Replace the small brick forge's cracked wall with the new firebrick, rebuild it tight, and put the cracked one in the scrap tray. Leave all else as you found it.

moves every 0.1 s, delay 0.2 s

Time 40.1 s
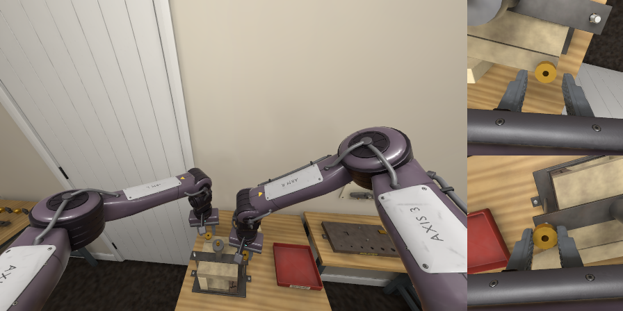C531 R512655328500600500403500526028e564535307 L474654350506600503400506498042e424562297

R482501516500512500500 L492496483524537478500e436506456
R482502526500514500500 L494497482528534480500
R491504536500512500500 L496498481532530482500
R499506540500509500500 L498498479535526484520
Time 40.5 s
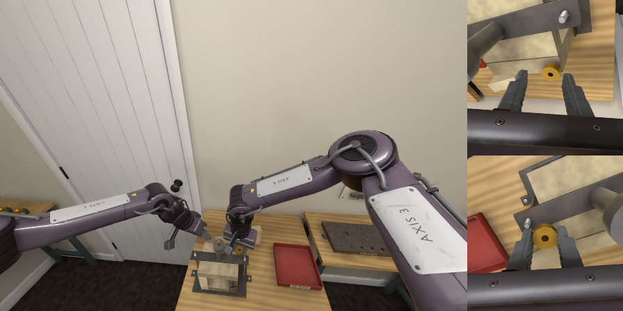C531 R507655334500600500408500539028e562537308 L472650345541589519419527552042e398562283

R503511530500506501500 L499498477537521486500
R503516515501503501500 L500499475538516488500
R502514505 L501500472538510489500e488517467
R501508500501500500514 L503502469538504489500e496521478
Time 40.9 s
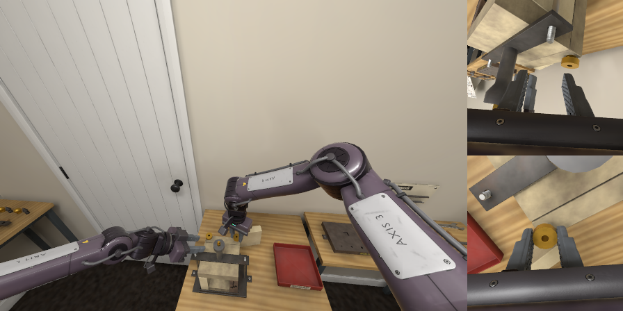C531 R506659348500600499413500550028e555543310 L471650336570561539449504586042e381568260

R501503499 L505504467537499490500
R501501499500500500500 L507507466535495492500
L510511466537491497500
L513516467539488505500
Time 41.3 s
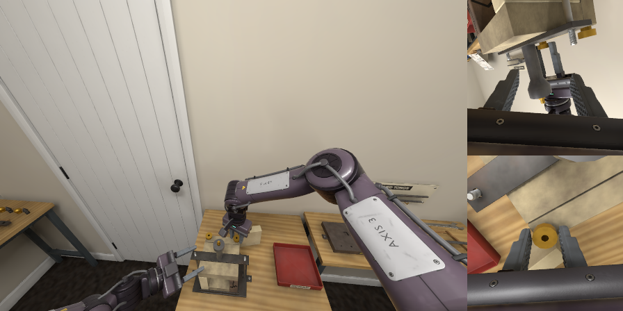C531 R506662349500600500414500550040e554547311 L471650323578522559450464579062e377577249

L516520474538485517500
R502497499 L517523485534482528500
R502488499 L517523495527481535500
R503479499500500500510 L515522502521481538500e528532489
